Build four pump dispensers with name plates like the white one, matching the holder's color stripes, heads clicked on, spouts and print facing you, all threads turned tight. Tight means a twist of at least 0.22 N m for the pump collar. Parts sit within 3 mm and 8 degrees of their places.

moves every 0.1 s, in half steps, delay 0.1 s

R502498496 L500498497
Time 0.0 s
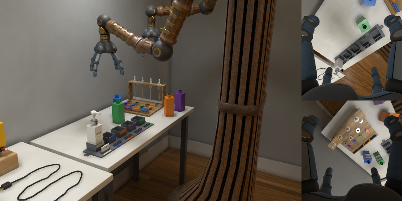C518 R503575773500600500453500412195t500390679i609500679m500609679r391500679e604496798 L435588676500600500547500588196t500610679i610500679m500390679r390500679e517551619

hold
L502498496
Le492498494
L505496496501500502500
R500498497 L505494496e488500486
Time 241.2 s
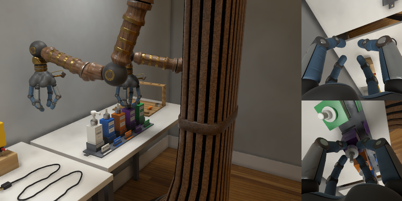C518 R469634654500600500478500402037t500472679i529500679m500529679r471500679e573573652 L369617595500600501599500489050t500535678i534500679m500465679r465500679e463567556

R503498500500506500500t500505500i495500500m500494500r505500500
R503498500500514500500t500505500i495500500m500494500r505500500
R503500500500530500500t500500499i495500500m500499499r505500500
R503500500500550500500t500503498i498500498m500495497r503500498
R503502500500574500500t500507496i492501495m499489494r509500495
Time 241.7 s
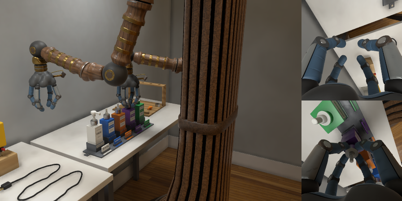C518 R469633654500600500455500411032t500474679i525499679m501526680r475500680e572573652 L369617595500600501599500489050t500535678i534500679m500465679r465500679e463567556

R501502501500590500500t500512495i486501492m499483492r515500492
R503500500500596500500t500512494i484501492m499482491r516500491
R503498500500596500500r516499492
R503498500500596500500m499482491
R501500501500598500500
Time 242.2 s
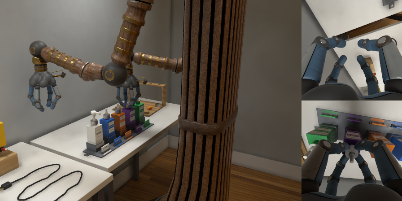C518 R469634654500600500402500480029t500476678i525500678m501525679r476500678e572572650 L369617595500600501599500489050t500535678i534500679m500465679r465500679e463567556

R501500501500598500500
R503498500500596503500
R503500500501596501500
R503500500500596500500
R501498501499598501500
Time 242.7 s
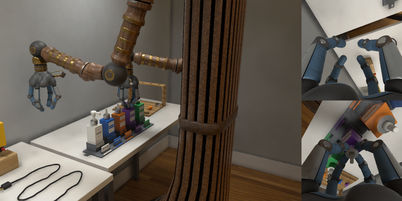C518 R469634654500600500426500568029t500476678i524500678m501524679r476500678e572572647 L369617595500600501599500489050t500535678i534500679m500465679r465500679e463567556

R501498501499598501500
R503500500500596500500
R503500500500596500500
R503500500500596500500
R503500500500596500500
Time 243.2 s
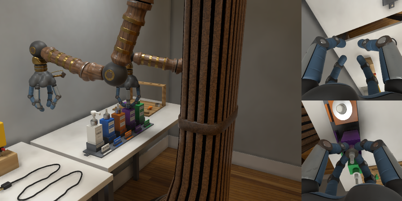C518 R469634654500600500511500599029t500476678i524500678m501524679r476500678e572572644 L369617595500600501599500489050t500535678i534500679m500465679r465500679e463567556

R503500500500598500500
R503500500501598501500
R503500500501590501500
R503500500500570500500
R504498502500548500500
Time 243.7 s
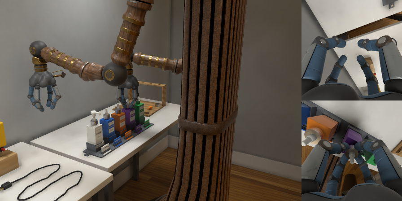C518 R469634654500600500582500557029t500476678i524500678m501524679r476500678e572572641 L369617595500600501599500489050t500535678i534500679m500465679r465500679e463567556

R503498500500522500500
hold
hold
R503500503500502500500t500510496i487501494m498485493r514499493
R503500503500500500500t500504498i495500497m499494497r506500497
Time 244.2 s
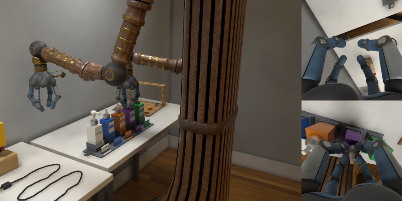C518 R469634654501600500588499548029t500476679i524500678m500524679r476500678e572572641 L369617595500600501599500489050t500535678i534500679m500465679r465500679e463567556

R503498500500480500500t500499500i501500500m501500500r499500500
R503498500500456500500i501500500m501501500
R503500500500432500500t500498500i502500500m501502500r499500500
R503500500499414501500i502500500m500502500r498501500
R504498502499408501500t500496500i504500500m500505500r496501500
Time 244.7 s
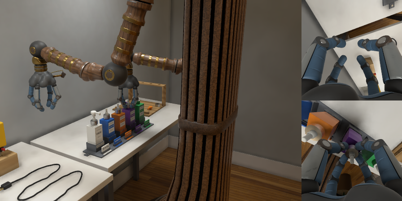C518 R469634654500600500554500584035t500473679i527500678m500527679r473500679e572572642 L369617595500600501599500489050t500535678i534500679m500465679r465500679e463567556

R503498500500406500500t500495499i505500500m500505499r495501499
R503498500500406500500t500496500i503500501r496500500
R501498501500406500500m500502500
R501500501500406500500
R503500500500406500500
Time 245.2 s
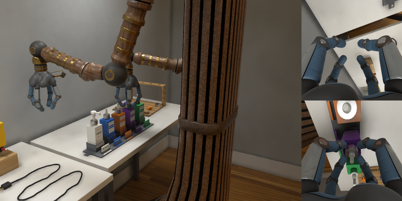C518 R469634654500600500467500594045t500468679i531500679m500532679r468500679e572572646 L369617595500600501599500489050t500535678i534500679m500465679r465500679e463567556

R503498500500408500500
R503498500500408500500
R501500501500406500500
R501500501500406500500
R501498499500406500500
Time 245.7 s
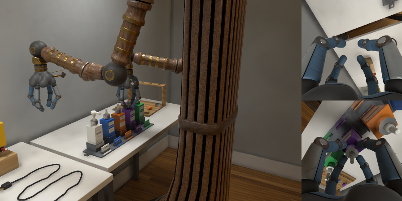C518 R469634654500600500405500532045t500468679i531500679m500532679r468500679e573572648 L369617595500600501599500489050t500535678i534500679m500465679r465500679e463567556

R503498500500406500500
R503498500500406500500i501500500
R503500500500406500500
R501500501500406500500
R503498500500406500500
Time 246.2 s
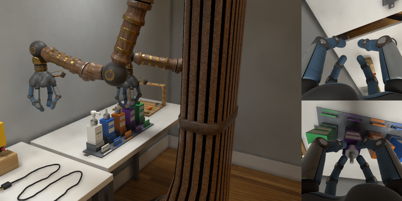C518 R469634654500600500417500444045t500468679i532500679m500532679r468500679e573573650 L369617595500600501599500489050t500535678i534500679m500465679r465500679e463567556

R503498500500408500500
R503500500500408500500
R503500500500406500500
R503500500500406500500
R503498500500406500500
